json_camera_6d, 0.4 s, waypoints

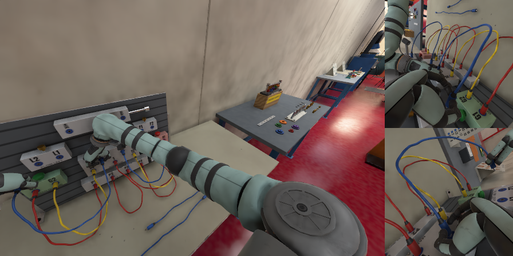R -383 144 541, -12 58 81, -76 47 -45, 8, tips 17 24 91, 15 52 93, 5 38 53. L -498 171 371, -50 43 75, -77 17 -62, 2, tips 16 -28 91, 20 -48 92, 5 -38 53. Base. Head -38 31. Camera 637, 5 -82 -57
{"right": {"position": [-0.383, 0.144, 0.541], "rotation": [0.645, 0.662, -0.383, -0.755, 0.474, -0.452], "gripper": 0.008, "thumb": [0.017, 0.024, 0.091], "index": [0.015, 0.052, 0.093], "middle": [0.005, 0.038, 0.053]}, "left": {"position": [-0.498, 0.171, 0.371], "rotation": [0.390, 0.886, -0.249, -0.770, 0.165, -0.616], "gripper": 0.002, "thumb": [0.016, -0.028, 0.091], "index": [0.020, -0.048, 0.092], "middle": [0.005, -0.038, 0.053]}, "base": [0.000, 0.000, 0.000], "head": [-0.656, 0.541]}

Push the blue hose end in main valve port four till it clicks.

{"right": {"position": [-0.374, 0.150, 0.534], "rotation": [0.513, 0.822, -0.249, -0.785, 0.332, -0.522], "gripper": 0.012, "thumb": [0.014, 0.023, 0.090], "index": [0.014, 0.056, 0.092], "middle": [0.005, 0.037, 0.061]}, "left": {"position": [-0.498, 0.171, 0.370], "rotation": [0.390, 0.886, -0.250, -0.770, 0.165, -0.616], "gripper": 0.000, "thumb": [0.017, -0.038, 0.087], "index": [0.018, -0.038, 0.085], "middle": [0.005, -0.038, 0.053]}, "base": [0.000, 0.000, 0.000], "head": [-0.656, 0.541]}
